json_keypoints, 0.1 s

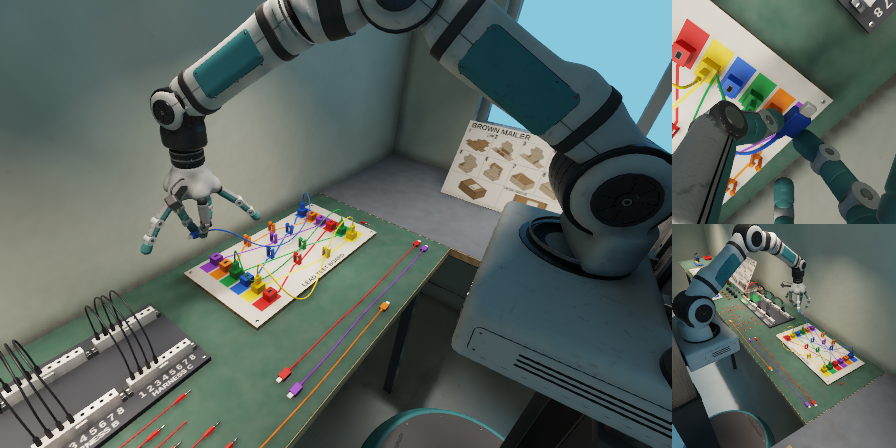R 701 151 950, 0 0 -100, 94 -35 0, 42, tips 0 -14 146, 110 -36 130, 7 14 148, -34 47 147, -112 -36 129. Base. Camera 162 532 1367, 41 -74 -54, -85 -52 7
{"arm": {"points": [700.6, 151.3, 1070.0, 671.8, 162.0, 949.9, 730.0, 140.5, 950.1], "thumb": [0.0, -13.7, 146.5], "index": [110.1, -35.6, 130.3], "middle": [7.5, 14.0, 148.4], "ring": [-33.8, 46.6, 146.8], "little": [-111.7, -36.1, 129.3]}, "base": [0.0, 0.0, 0.000]}

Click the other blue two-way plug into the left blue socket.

{"arm": {"points": [696.3, 150.8, 1047.8, 674.6, 159.0, 927.8, 718.8, 142.6, 927.9], "thumb": [0.0, -11.0, 145.2], "index": [111.4, -35.8, 129.2], "middle": [5.9, 10.2, 146.6], "ring": [-34.0, 46.7, 146.9], "little": [-111.6, -36.1, 129.4]}}
